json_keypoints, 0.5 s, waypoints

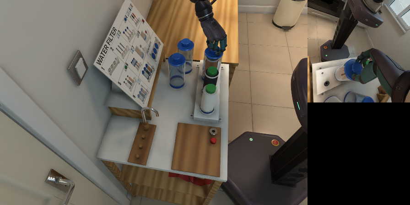R 430 -193 220, 0 0 -100, -74 68 0, 39, tips 15 17 125, 24 72 126, 6 71 126, -10 40 66, -22 39 60. Base. Camera 484 546 868, 19 -54 -82, -98 -20 -9
{"arm": {"points": [430.1, -192.1, 340.4, 451.8, -212.7, 220.5, 408.1, -172.5, 220.4], "thumb": [15.4, 16.8, 124.6], "index": [23.9, 71.6, 126.1], "middle": [5.9, 70.7, 125.7], "ring": [-10.1, 40.2, 66.0], "little": [-21.7, 38.7, 59.9]}, "base": [0.0, 0.0, 0.000]}

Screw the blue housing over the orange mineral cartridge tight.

{"arm": {"points": [430.7, -192.6, 339.8, 438.7, -211.2, 219.8, 422.4, -174.9, 219.7], "thumb": [17.5, 43.2, 118.3], "index": [22.4, 55.4, 121.8], "middle": [6.0, 59.8, 121.1], "ring": [-10.1, 40.1, 61.3], "little": [-20.1, 39.8, 54.6]}, "base": [0.0, -0.1, 0.000]}
